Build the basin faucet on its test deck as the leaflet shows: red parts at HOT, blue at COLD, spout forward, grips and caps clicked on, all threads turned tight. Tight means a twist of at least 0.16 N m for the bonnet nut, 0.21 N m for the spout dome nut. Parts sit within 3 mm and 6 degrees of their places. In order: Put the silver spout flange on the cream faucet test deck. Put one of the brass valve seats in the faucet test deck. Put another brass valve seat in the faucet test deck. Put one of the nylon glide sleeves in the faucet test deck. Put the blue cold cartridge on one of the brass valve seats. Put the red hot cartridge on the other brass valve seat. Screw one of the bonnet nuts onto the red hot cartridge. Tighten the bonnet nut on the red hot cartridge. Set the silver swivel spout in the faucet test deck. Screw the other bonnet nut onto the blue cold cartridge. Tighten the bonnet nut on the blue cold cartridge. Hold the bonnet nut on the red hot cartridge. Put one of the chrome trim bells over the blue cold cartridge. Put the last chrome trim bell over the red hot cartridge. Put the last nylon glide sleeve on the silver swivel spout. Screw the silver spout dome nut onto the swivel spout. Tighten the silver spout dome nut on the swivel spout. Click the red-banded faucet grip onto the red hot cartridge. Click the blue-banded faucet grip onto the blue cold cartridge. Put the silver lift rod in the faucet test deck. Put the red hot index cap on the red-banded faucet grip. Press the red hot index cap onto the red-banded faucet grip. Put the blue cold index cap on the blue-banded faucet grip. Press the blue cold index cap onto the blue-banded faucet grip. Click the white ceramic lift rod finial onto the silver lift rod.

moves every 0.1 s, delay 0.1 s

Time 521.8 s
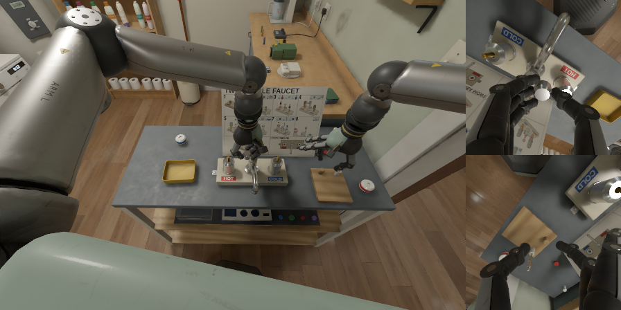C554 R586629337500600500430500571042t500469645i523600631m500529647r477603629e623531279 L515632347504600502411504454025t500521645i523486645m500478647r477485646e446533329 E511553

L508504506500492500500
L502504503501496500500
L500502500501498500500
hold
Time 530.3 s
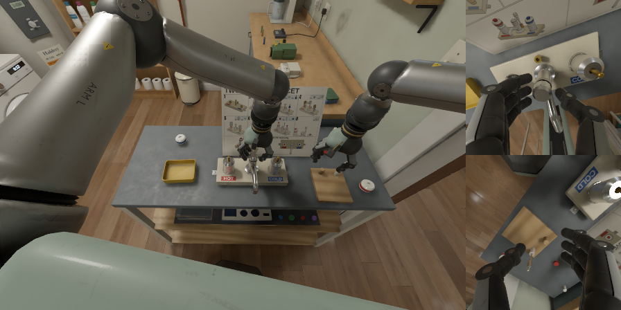C554 R586629337500600500430500571059t500461645i523537646m500538647r477537647e623531279 L521638349495600500595505471038t500529645i523473646m500473647r477473647e464529326 E511553

L499499500501444500500
L499499500500445500500
L498499500500445500500e496513503
L498499500500445500500e495506502
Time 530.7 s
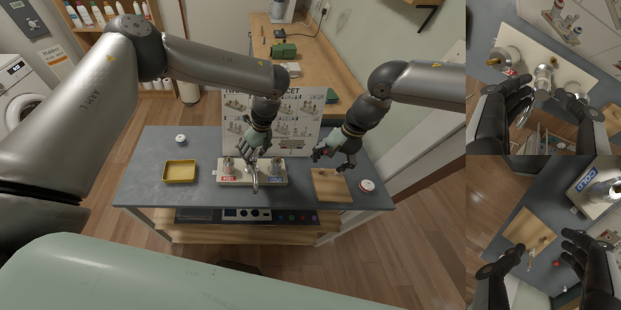C554 R586629337500600500430500571059t500461645i523537646m500538647r477537647e623531279 L522638349495600497586506550038t500529645i523473646m500473647r477473647e461536328 E511553

L498500500500446499500e496502501
L498500500500444499500e494502501
L497499499500445500500
L497498499500445499500e491504502
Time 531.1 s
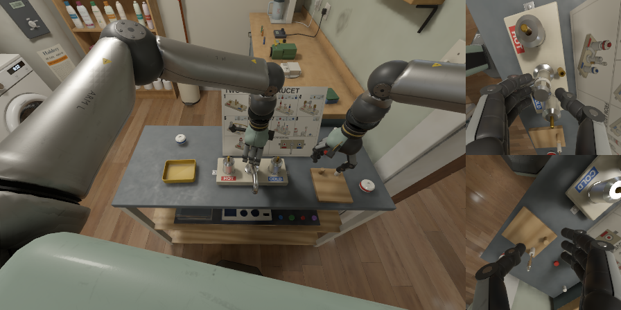C554 R586629337500600500430500571059t500461645i523537646m500538647r477537647e623531279 L521638350499600495521506598038t500529645i523473646m500473647r477473647e458537329 E511553

L497499499500445499500
L497499499499444499500e490507502
L498500498499444499500e494504501
L498499498500445500500e493502501
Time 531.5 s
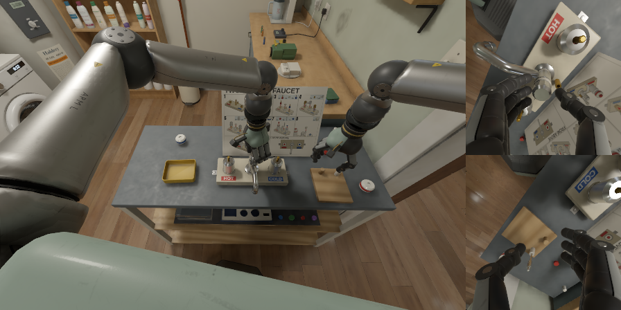C554 R586629337500600500430500571059t500461645i523537646m500538647r477537647e623531279 L521638350503600495443506582038t500529645i523473646m500473647r477473647e453540330 E511553

L499499497500445500500e494503501
L499499498500445499500e495506501
L499499498500445499500e498500500
L499500498499444499500e501501500
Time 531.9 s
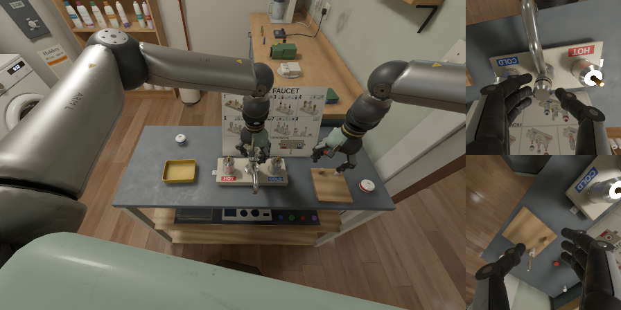C554 R586629337500600500430500571059t500461645i523537646m500538647r477537647e623531279 L521638349506600500401506513038t500529645i523473646m500473647r477473647e450541331 E511553

L500499498499444499500e503499500
L500499498500444500500e507496499
L500499498500445500500e508497499
L500499498500447499500t500497500i500501500m500503500r500502500
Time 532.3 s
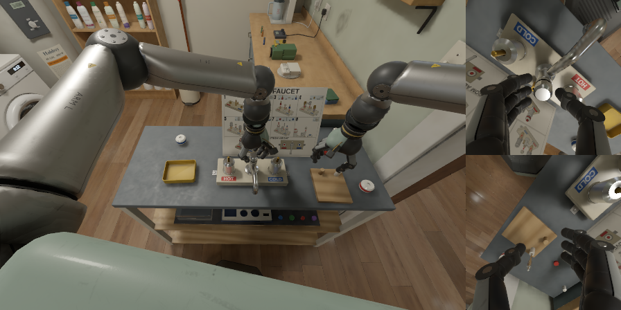C554 R586629337500600500430500571059t500461645i523537646m500538647r477537647e623531279 L521638349504600504423505436038t500529645i523473646m500473647r477473647e451540330 E511553

L500499498500456499500t500494500i500504500m500505500r500505500e505506500
L498500498500469500500m500505500
L499499499500483500500t500494500i500504500m500505500r500505500
Li500504500m500501500r500504500
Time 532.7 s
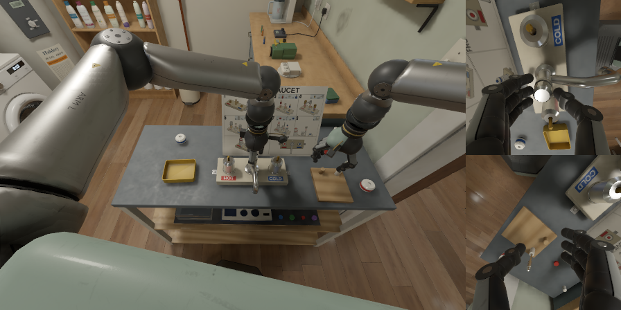C554 R586629337500600500429500571059t500461645i523537646m500538647r477537647e623531279 L521637349501600506478506403031t500525645i523476646m500476647r477477647e453541330 E511553

Lt500497500i500504501
L499499499t500492497i500502499m500505498r500503499
L499499499500504500500t500486495i500505498m500509497r500506498
L499499499500520500500t500485494m500510497
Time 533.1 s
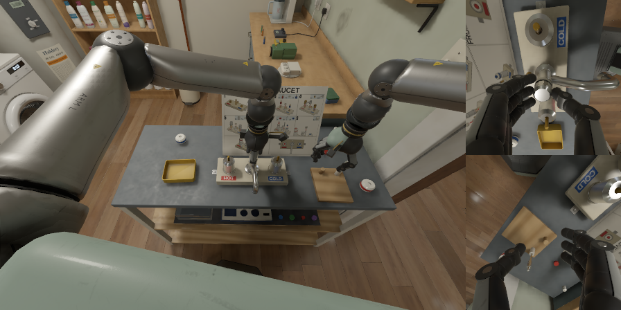C554 R586629337500600500430500571059t500461645i523537646m500538647r477537647e623531279 L521637349501600506483506402027t500522645i523480647m500477647r477481646e453541330 E511553

L498499500500537500500t500487496i500504499m500510498r500505499
L498499501501549500500t500489497e498489499
L498498501501556500500t500490497i500501500r500501500
L499499501500561500500t500492497i500499500m500509498r500499500
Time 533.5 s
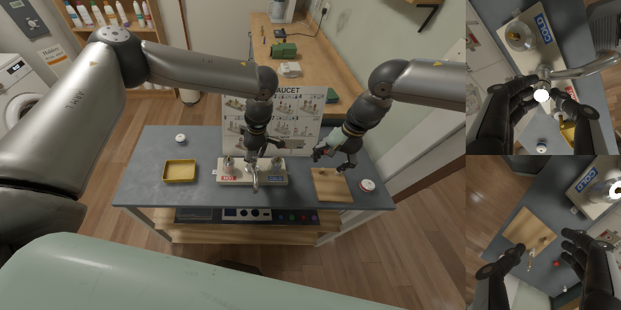C554 R586629337500600500430500571059t500461645i523537646m500538647r477537647e623531279 L521638349503600504440505420025t500519644i523484645m500477647r477486645e452539330 E511553

L499499501500560500500t500494498i500498501m500508498r500498501e505485497
L500499501500560500500t500496498i500497501m500507498r500497501
L500499501501561500500t500497499i500497501m500506499r500497501
L500499501501560500500t500497499
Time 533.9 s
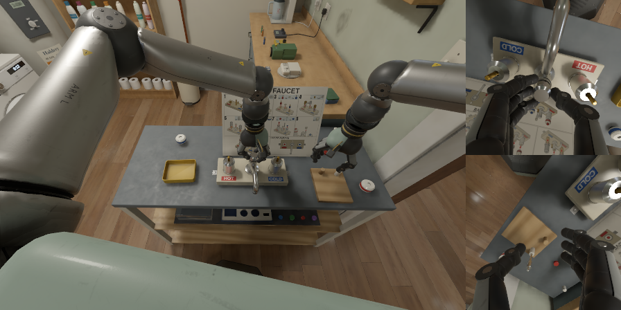C554 R586629338500600500430500571059t500461645i523537646m500538647r477537647e623531279 L521638349506600500400506497025t500520645i523483645m500477647r477485645e453533329 E511553

L500499501501560501500t500496499m500506498e517485494
L501499500500560501500t500494498m500507498
L501499500500560501500
L501499499500560500500t500493498i500501500m500507498r500501500e522485491
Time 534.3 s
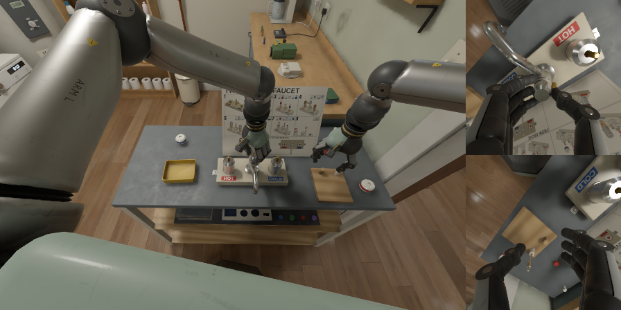C554 R586629337500600500430500571059t500461645i523537646m500538647r477537647e623531279 L521638349503600496435506576025t500521645i523481646m500478647r477483646e459526327 E511553

L500499499501559500500
L500499499501559500500m500508498
L500499498500557500500e514499496
L500499498500558500500m500508498e505509502
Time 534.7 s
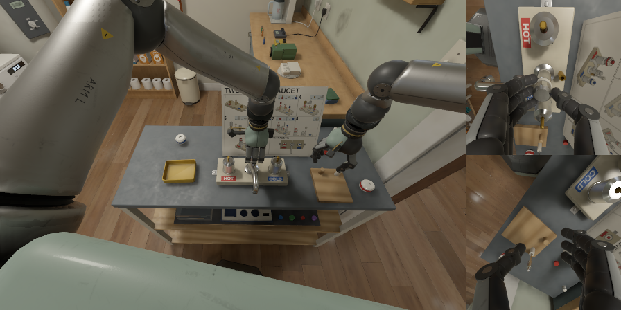C554 R586629337500600500430500571059t500461645i523537646m500538647r477537647e623531279 L521638350499600495518506598025t500520645i523482646m500477647r477484646e467520323 E511553

L500499498501558500500t500494498m500507498e500513505
L500499498501559500500t500495499m500506499r500499500e500511504
L500499498501560501500i500499500e500510503
L499499498501560501500t500496499e499508503
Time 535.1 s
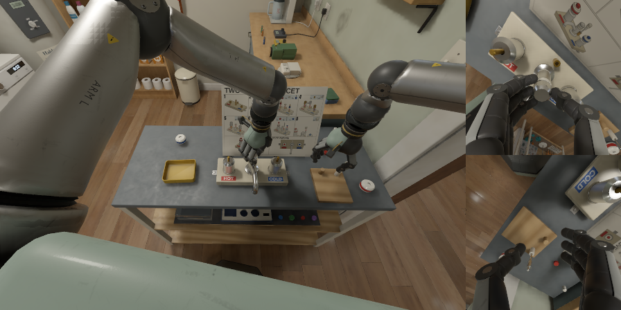C554 R586629337500600500430500571059t500461645i523537646m500538647r477537647e623531279 L522638349495600497587506549025t500520645i523482646m500477647r477484646e468523323 E511553

L499500498500560500500e498504502
L498500498500560500500t500497499r500499500e501497499
L498499498500560500500t500498499i500499500m500506498
L498499498501560501500
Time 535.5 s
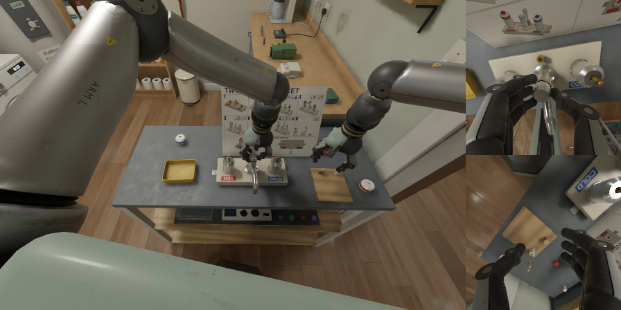C554 R586629337500600500430500571059t500461645i523537646m500538647r477537647e623531279 L522638349495600502593506464025t500520645i523481646m500477647r477483646e467524324 E511553

L498499498501557500500t500498499m500505498
L498499498500548500500t500499500m500501500e497497500
L498499499500536500500t500500501m500499500
L498499499500520500500t500501500
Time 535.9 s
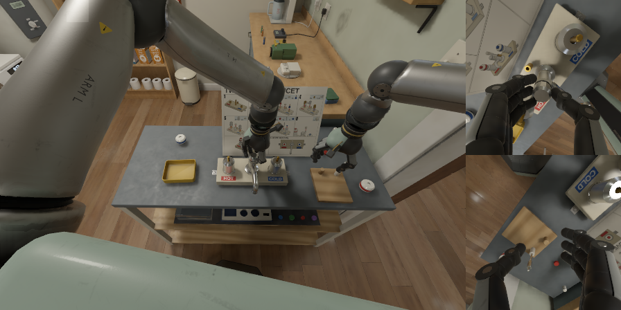C554 R586629338500600500430500571059t500461645i523537646m500538647r477537647e623531279 L521638349498600505537506407026t500521645i523481646m500476647r477482646e467518322 E511553

Li500499500m500499500r500499500
Lt500501499i500498500m500499500r500498500
Lt500503500i500496500m500497500r500496500
Lt500507499i500493500m500494499r500492500
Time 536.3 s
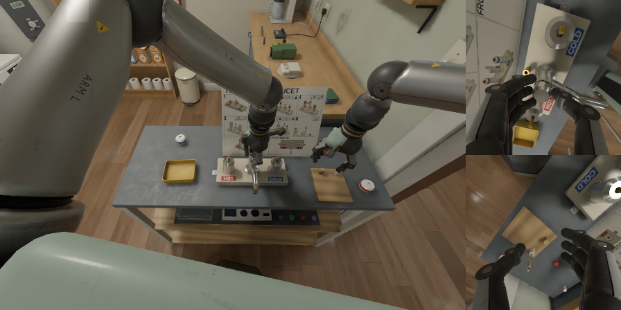C554 R586629337500600500430500571059t500461645i523537646m500538647r477537647e623531279 L521638349499600506520506402029t500522645i523480646m500475647r477482646e467518322 E511553

Lt500506500m500496499
Li500496501m500499500
L499500499500495500500m500502500r500497501
L499500499500480500500
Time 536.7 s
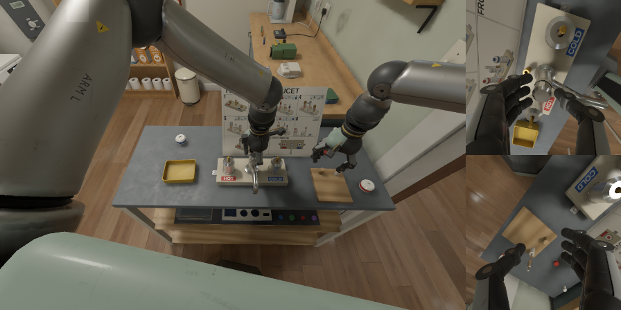C554 R586629337500600500430500571059t500461645i523537646m500538647r477537647e623531279 L521638349499600506520506402039t500528645i523474646m500471647r477475646e467518322 E511553

L500499500500465499500
L500499500500454499500
L499499500500447499500
L499500500500445500500
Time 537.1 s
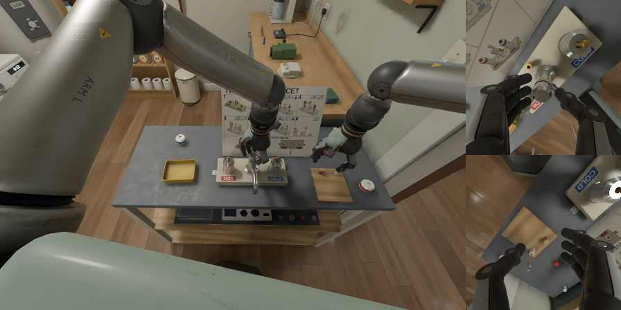C554 R586629338500600500430500571059t500461645i523537646m500538647r477537647e623531279 L521639349497600505562506422038t500528645i523473647m500472647r477473647e466522324 E511553

L499500500500445500500
L500499500500445499500
L499499500500444499500
L498499500499444499500
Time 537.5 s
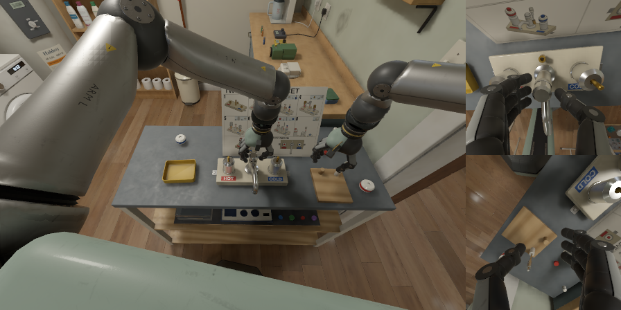C554 R586629337500600500430500571059t500461645i523537646m500538647r477537647e623531279 L522639349494600501600506492038t500528645i523473647m500472647r477473647e464529326 E511553

L498500500499445500500
L498500500500445500500
L498499500500444500500e493511503
L498499500500445499500e493505502
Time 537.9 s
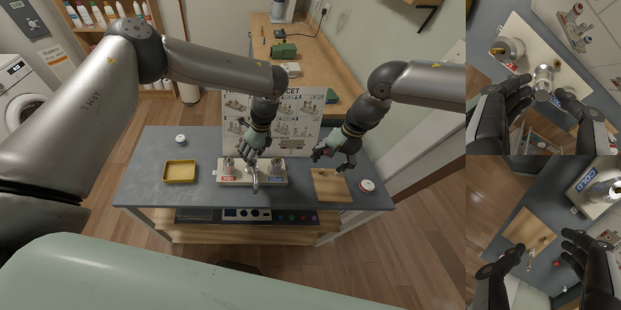C554 R586629337500600500430500571059t500461645i523537646m500538647r477537647e623531279 L521639349496600496573506568038t500528645i523473647m500472647r477473647e461537329 E511553

L498499500500445500500
L497499499500444500500e494503501
L497500499500445499500
L497499499500445499500e490504502
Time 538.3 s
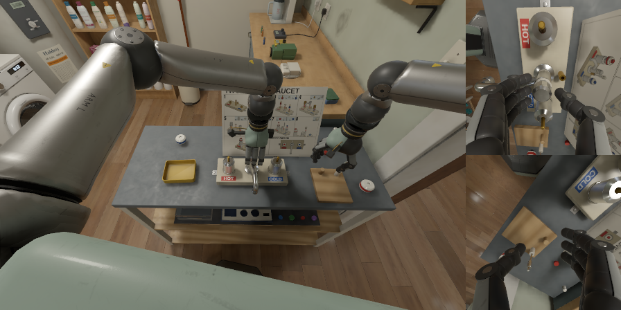C554 R586629337500600500430500571059t500461645i523537646m500538647r477537647e623531279 L521639350500600495499505600038t500528645i523473647m500472647r477473647e457539330 E511553

L497499498499445499500e491505502
L498499498499445499500e493503501
L498500498500444500500e493504501
L499499498500445500500e494506501
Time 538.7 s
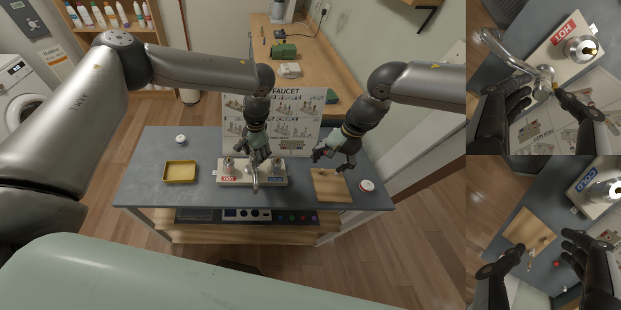C554 R586630337500600500430500571059t500461645i523537646m500538647r477537647e623531279 L521639349504600496426506567038t500528645i523473647m500472647r477473647e452541330 E511553

L499499498500445499500e498500500
L498499498499445499500
L499498498500445499500e500500500
L499500497500444500500e503501500
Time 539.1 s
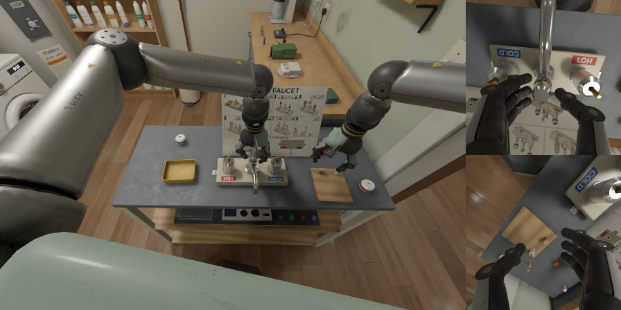C554 R586629337500600500430500571059t500461645i523537646m500538647r477537647e623531279 L520638349506600500401506491038t500528645i523473647m500472647r477473647e450541331 E511553

L500499498500445500500e508496499
L500500498499445499500
L500499498500447499500t500498500i500503500m500503500r500503500e506506500
L499499499500457499500t500495500i500505500m500506500r500506500
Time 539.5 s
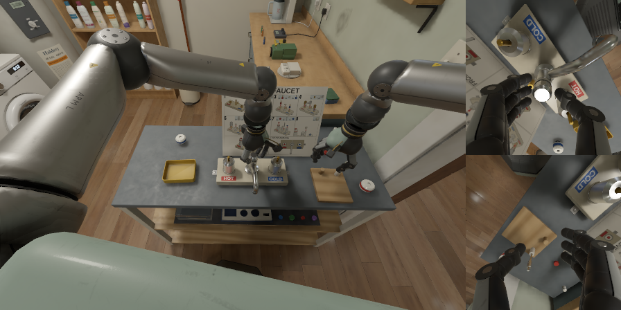C554 R586629337500600500430500571059t500461645i523537646m500538647r477537647e623531279 L521638349503600504440505420038t500528645i523473647m500472647r477473647e451541330 E511553

L500498499500470500500i500505500e508496499
L499499499500485500500t500495500i500505500m500506500r500506500
Lt500498500i500502500m500501500r500501500
Lt500494498i500503499m500504499r500503499
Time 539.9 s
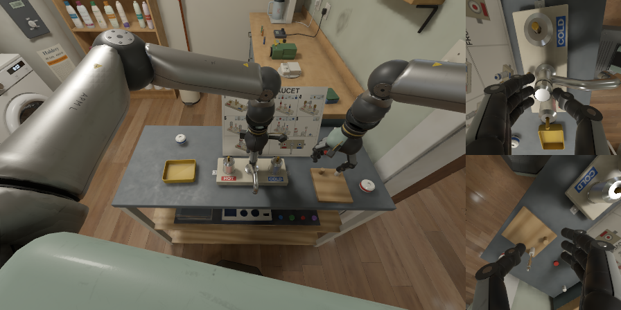C554 R586629337500600500430500571059t500461645i523537646m500538647r477537647e623531279 L521638349501600506482506402029t500524645i523478647m500477647r477478647e453541330 E511553

L499500499500500500500t500487495i500506498m500508497r500506497
Lt500486495i500507498m500510497r500507498
L499499499500505500500t500486495i500507498m500511497r500507498
L498499500500521500500t500486495m500512497r500505499
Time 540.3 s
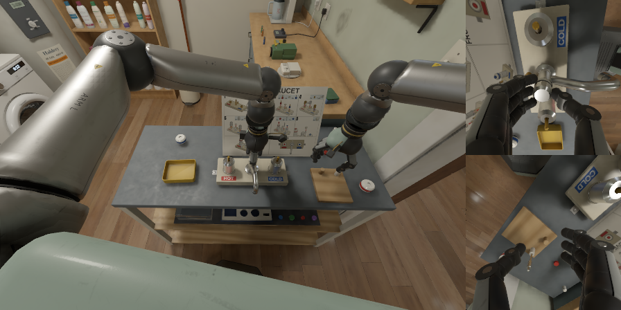C554 R586629337500600500430500571059t500461645i523537646m500538647r477537647e623531279 L521639349501600505483506402025t500521644i523483645m500477647r477484645e453541330 E511553

L498499500500538500500t500487495e499491499
L498499500500550500500t500488496m500513497
L498499501500558500500t500490497m500512497r500500501e500487498
L499499501500560500500t500492498i500499501m500510498r500499501
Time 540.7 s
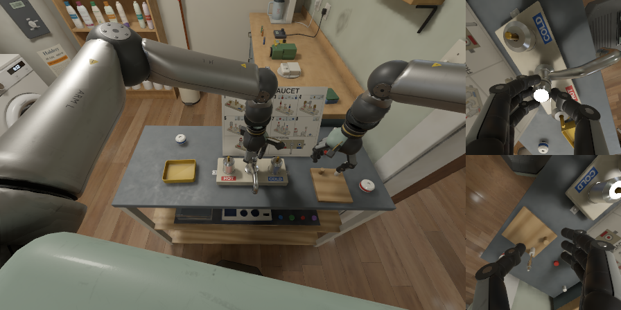C554 R586629338500600500430500571059t500461645i523537646m500538647r477537647e623531279 L521639349503600504438505422025t500519644i523487644m500477647r477488644e452538330 E511553

L499499501501560500500t500494498i500498501r500498501e506486497
L500499501501560501500t500495499i500497501m500509498r500498501
L500499500500560501500t500496499m500508498r500497501e513485495
L500500500500559501500t500497499i500497501m500507498
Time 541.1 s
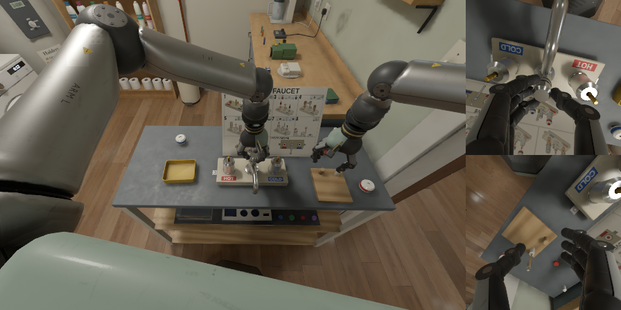C554 R586629338500600500430500571059t500461645i523537646m500538647r477537647e623531279 L521639349505600500400505499025t500520644i523486645m500477647r477487645e454532329 E511553

L500500500500559500500t500497499r500498500e517486494
L500499500500560500500r500498500
L500499500500560500500r500499500
L501500499501560500500t500495499m500507498e523487490
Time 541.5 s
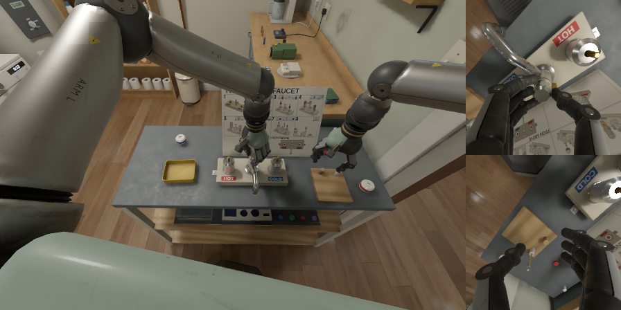C554 R586629337500600500430500571059t500461645i523537646m500538647r477537647e623531279 L521639349503600495436506577026t500521645i523483646m500477647r477484646e460525326 E511553

L501499499501559500500i500501500m500508498r500501500
L500499499501558501500t500494498e516496494
L500499499501558501500e508505500
L500500499500558500500t500494498e502511504
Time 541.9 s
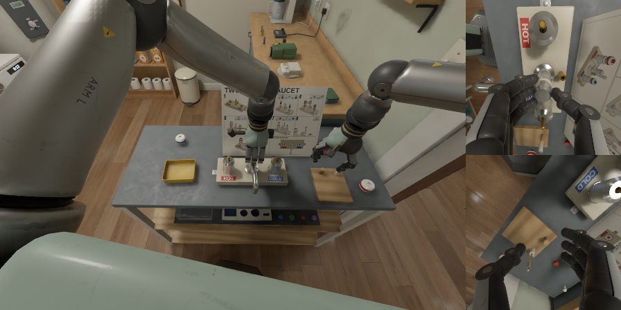C554 R586629337500600500430500571059t500461645i523537646m500538647r477537647e623531279 L521638350499600495519505598025t500521645i523484646m500478647r477484646e468519322 E511553

L500500498500558500500e499513505
L499499498501559500500t500496499m500507499e499511504
L499499498501560500500e499508503
L499499498500560501500i500499500e498508503
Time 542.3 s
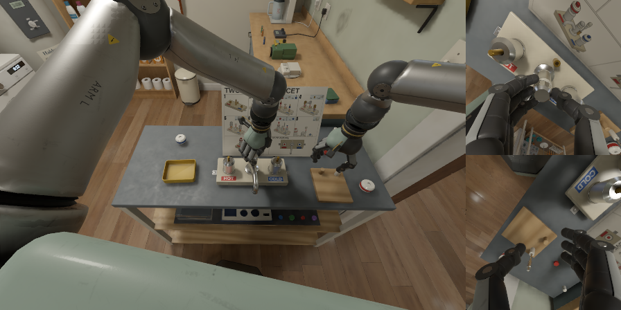C554 R586629337500600500430500571059t500461645i523537646m500538647r477537647e623531279 L521639349495600498587505548025t500521644i523484646m500477647r477485646e467523324 E511553

L499499498500560501500r500499500e500503501
L499500498501559500500t500497499m500506498e499499500
L499499498501559500500
L498499498500560500500
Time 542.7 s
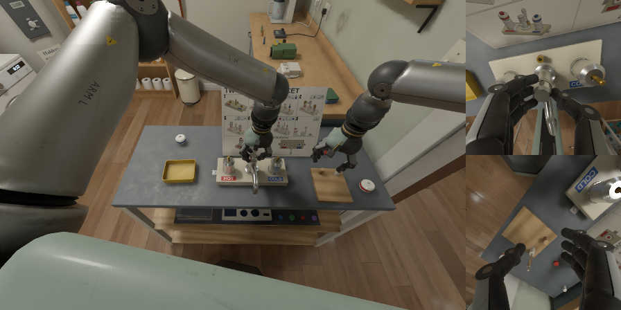C554 R586629337500600500430500571059t500461645i523537646m500538647r477537647e623531279 L521639349495600502592506462025t500521645i523483646m500477648r477484646e466524324 E511553

L498500498500558500500t500498500m500504499
L498499498500547500500t500499500m500501500
L498499499500534500500t500501500m500500501
L499500499500518500500i500499500m500499500r500499500
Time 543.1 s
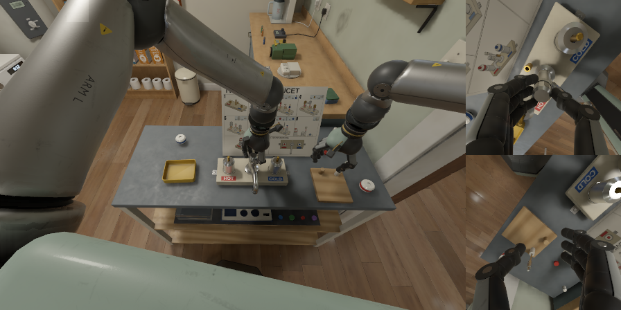C554 R586629337500600500430500571059t500461645i523537646m500538647r477537647e623531279 L521639349498600505536505407026t500521645i523483646m500477647r477484646e468518322 E511553

L499499499t500501500i500498500
Lt500501500m500499499r500498500
Lt500504500i500496500m500497499r500496500
Lt500506500i500493500m500495499r500491500
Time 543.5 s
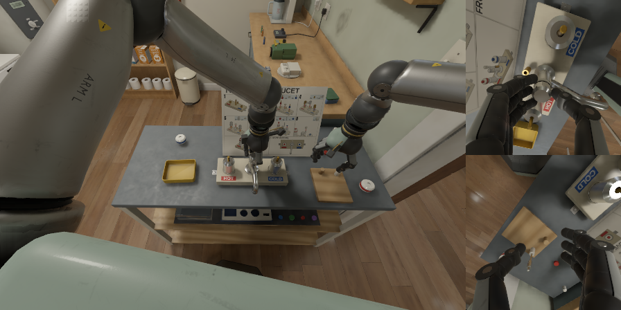C554 R586629337500600500430500571059t500461645i523537646m500538647r477537647e623531279 L521639348499600505521505402029t500522645i523482646m500475648r477483646e468517321 E511553

Li500493501m500497500r500492501
L499499499500497500500t500504500i500494501m500499500r500493501
L499499499500482500500m500501500
L500499500500465500500e494518509
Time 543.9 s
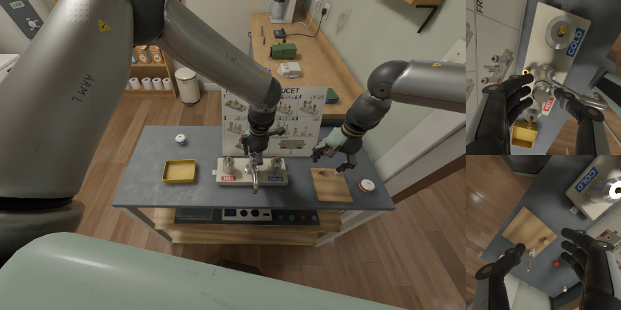C554 R586629337500600500429500571059t500461645i523537646m500538647r477537647e623531279 L521639348499600505522505403038t500527645i523475646m500471647r477475646e468517321 E511553

L500499500500452500500
L499500500500444500500
L499500500500441500500
L499499500500441500500
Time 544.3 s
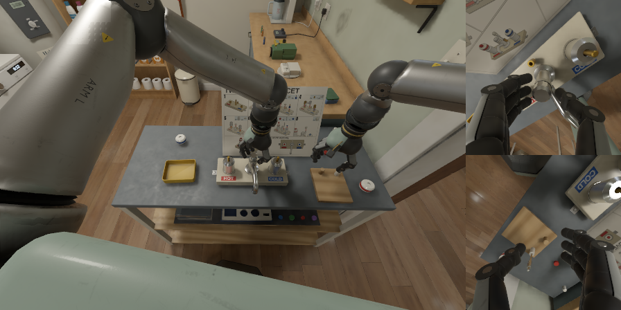C554 R586629337500600500430500571059t500461645i523537646m500538647r477537647e623531279 L521639349496600503578506437038t500528645i523473647m500472647r477473647e466524324 E511553

L499499501500441500500
L499499501500441500500
L498499500500441499500e495517505
L498499500500441499500
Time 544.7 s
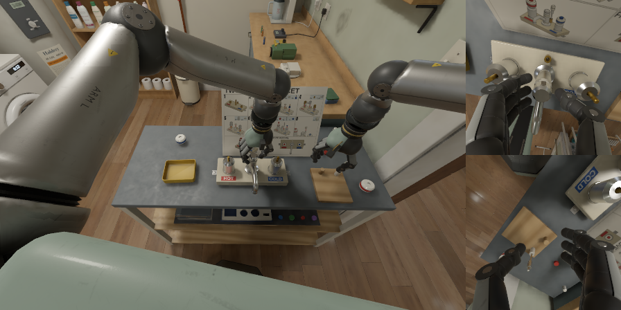C554 R586629337500600500430500571059t500461645i523537646m500538647r477537647e623531279 L522639349494600498598506520038t500528645i523473647m500472647r477473647e463532327 E511553

L498499500500440500500
L497500500500440500500e492517504
L498500499500441500500e491511503
L498499500500441499500
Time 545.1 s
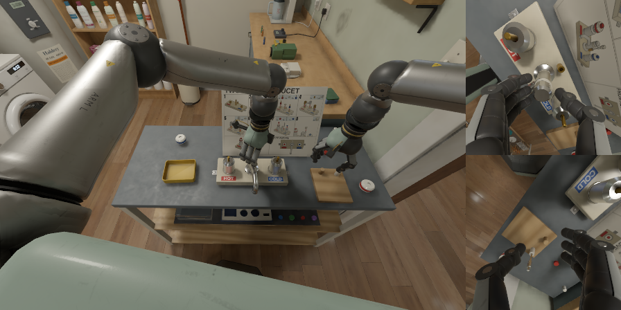C554 R586629337500600500430500571059t500461645i523537646m500538647r477537647e623531279 L521639350497600495546506589038t500528645i523473647m500472647r477473647e459539329 E511553

L497499499499442499500e488513503
L497499499499443500500e490504502
L498499498500443500500
L498499499500441500500e489511502
